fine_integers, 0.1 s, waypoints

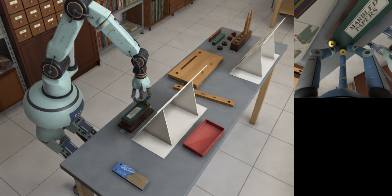R 403 66 77, 0 0 -100, -100 9 0, 23, tips 0 -19 146, 17 10 147, -17 9 147. Base. Camera 812 -952 1004, -27 72 -64, 94 34 -1
40321,6637,7668,-21228,23121,-33,2335,0,-1939,14617,1724,984,14655,-1736,948,14657,0,0,0

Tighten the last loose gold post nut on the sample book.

40349,6622,7385,-21782,22585,-20,2365,0,-1887,14621,1550,897,14651,-1595,827,14635,-67,-34,1
